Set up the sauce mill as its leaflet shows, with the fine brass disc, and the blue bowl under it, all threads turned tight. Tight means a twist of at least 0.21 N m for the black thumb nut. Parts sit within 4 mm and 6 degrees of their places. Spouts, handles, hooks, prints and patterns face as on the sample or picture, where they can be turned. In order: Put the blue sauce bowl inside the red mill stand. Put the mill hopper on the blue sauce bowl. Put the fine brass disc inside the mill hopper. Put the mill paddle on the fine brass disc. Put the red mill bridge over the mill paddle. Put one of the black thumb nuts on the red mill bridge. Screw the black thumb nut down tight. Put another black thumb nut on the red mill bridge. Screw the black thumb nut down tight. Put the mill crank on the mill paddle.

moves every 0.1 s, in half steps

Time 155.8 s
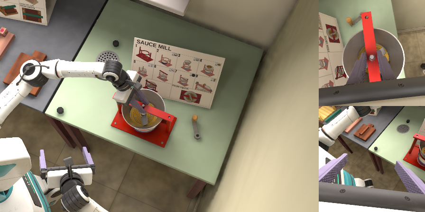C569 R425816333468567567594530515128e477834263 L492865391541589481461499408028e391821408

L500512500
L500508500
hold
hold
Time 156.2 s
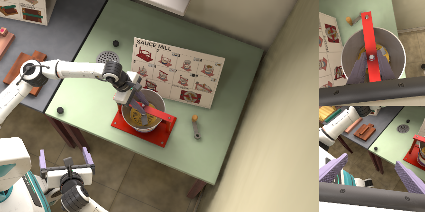C569 R425816333468567567594530515128e477834263 L492867391542589481461499408028e391822409

L499502502502500501516
hold
hold
hold
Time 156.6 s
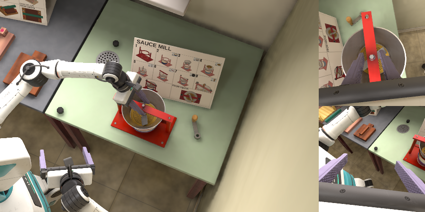C569 R425816333468567567594530515128e477834263 L492867392542589482461500408044e390822409

hold
L501500498
hold
hold
hold
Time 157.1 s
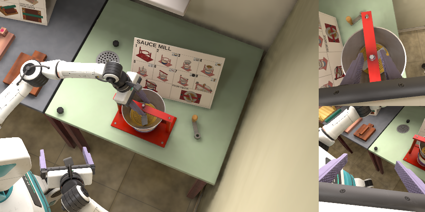C569 R425816333468567567594530515128e477834263 L492867392541589482461500408044e391822408

L490480504
L481460509
L473448517500496500500
L471452527499494502500
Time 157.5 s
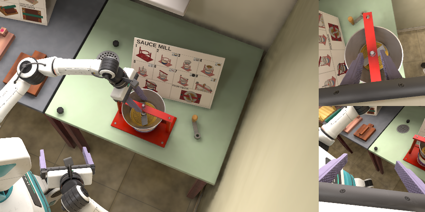C569 R425816333468567567594530515128e477834263 L489860394542589483462500408044e388819410

L466470549500488500500
L464492570502480501500
L459510587502472501500e449496533
L453520595503470499500
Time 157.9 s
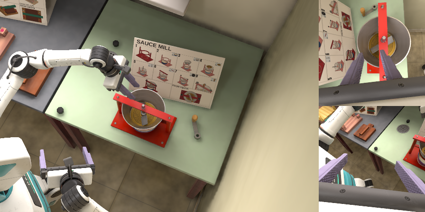C569 R425816334468567567594530515128e477834263 L481857408543589489476500403044e379817416

L450530598504468500500
L451536596503468499500
L454540593503468497500
L454546593503468497500
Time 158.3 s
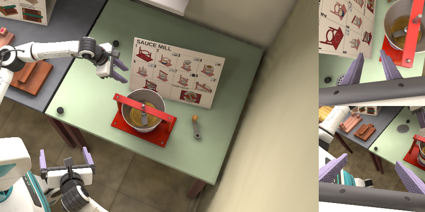C569 R425816333468567567594530515128e477834262 L470864429546589502499503400044e366820423

L455550592502470496500
L456550590502470494500
L456554590502468494500
L457554591503468493500
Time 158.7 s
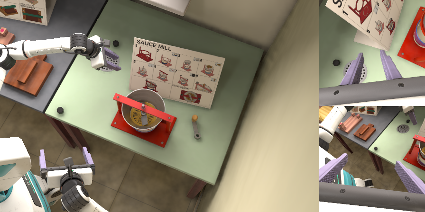C569 R425816333468567567594530515128e477834262 L461875449547587515523504403044e355826427

L462556590503470493500
L464556589503470493500e472518505
L466558590502470490500
L471558590503470488500
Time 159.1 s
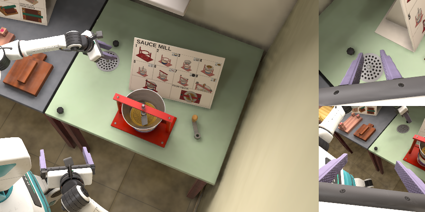C569 R425816333468567567594530515128e477834263 L453888468548584527545503411044e349831429

L478558588503470488500
L487552581502474490500
L496538561503480493500
L502524542502486494500
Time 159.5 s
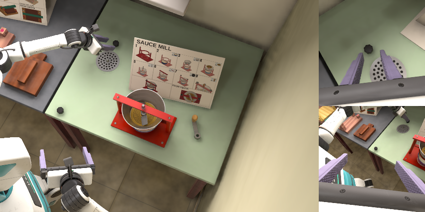C569 R425816334468567567594530515128e477834263 L450899485548580537561500421044e350836429

L502510520
hold
hold
L501500498
